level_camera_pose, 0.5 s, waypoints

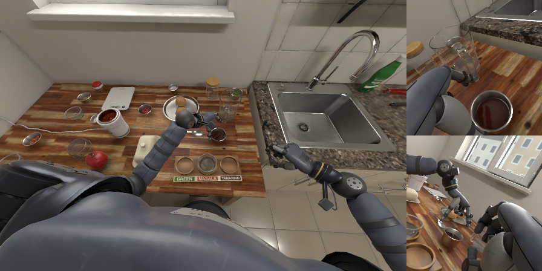R 249 487 210, -54 76 37, -49 -64 59, 11, tips 18 28 106, 17 65 108, 7 43 74, -10 40 66, -21 39 59. L 59 569 396, 34 94 -6, -47 12 -88, 96, tips 15 12 123, 24 -103 125, 6 -106 125, -10 -40 66, -22 -39 59. Base. Head 17 58. Camera 659, 0 85 53, 100 0 0
R562622303446576537451436559011t500500500i500500500m500500500r500500500l500500500 L515642349534594494453512412096t500500500i500500500m500500500r500500500l500500500 B500500500 E500500

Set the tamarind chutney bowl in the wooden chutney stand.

Rr500500499 L520656348534594494453512412096i500498499
